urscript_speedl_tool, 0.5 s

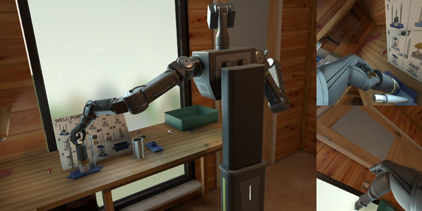R 606 184 1727, -87 -12 48, 46 15 87, 81, tips 13 -10 103, 18 89 104, 3 90 105, -11 90 102, -24 88 86. L -448 479 1173, 0 100 0, 97 0 25, 15, tips 24 -25 103, 19 -53 105, 4 -52 105, -8 -34 49, -18 -33 44. Base. Camera 656, -2 26 97, 100 8 0

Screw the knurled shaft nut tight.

speedl(in_tool([0.000, 0.000, 0.000, 0.00, 0.00, 0.00]), a=5) # right
rq_move(0) # right
set_thumb([0.000, 0.000, 0.000]) # right
set_index([0.000, 0.000, 0.000]) # right
set_middle([0.000, 0.000, 0.000]) # right
set_ring([0.000, 0.000, 0.000]) # right
set_little([0.000, 0.000, 0.000]) # right
speedl(in_tool([0.000, 0.000, 0.000, -0.01, -0.01, 0.13]), a=5) # left
rq_move(253) # left
set_thumb([-0.011, 0.001, 0.001]) # left
set_index([-0.001, 0.002, -0.002]) # left
set_middle([0.000, 0.000, 0.000]) # left
set_ring([-0.002, -0.003, -0.002]) # left
set_little([-0.001, -0.004, -0.003]) # left
set_base([0.000, 0.000, 0.000])
